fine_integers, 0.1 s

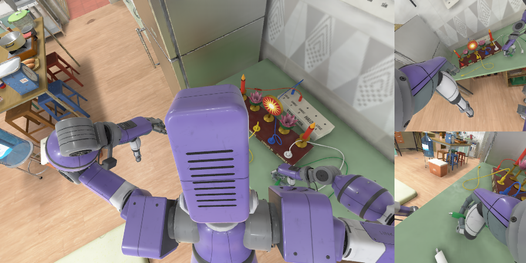R 275 -230 15, -26 26 -93, 71 70 0, 1, tips 14 35 106, 19 57 108, 6 45 62, -10 43 56. L 267 217 429, 0 0 -100, -82 57 0, 96, tips 15 12 123, 21 -106 124, 4 -106 125, -13 -107 122. Base. Camera 28 -32 924, 49 19 -85, 8 -98 -17
27549,-23005,1501,-10775,-25644,-2018,81,1424,3483,10554,1949,5650,10791,645,4479,6249,-996,4289,5553,26726,21742,42923,-14554,27834,-72,9600,1507,1205,12307,2107,-10569,12422,400,-10622,12529,-1250,-10689,12155,0,0,0

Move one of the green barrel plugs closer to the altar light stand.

27756,-23157,-150,-10806,-25689,-2059,0,1755,4859,9821,2145,4163,9795,646,4410,6302,-992,4213,5616,26734,21735,42918,-14552,27839,-75,9600,1507,1206,12307,2107,-10569,12422,400,-10622,12529,-1250,-10689,12155,5,-1,-1
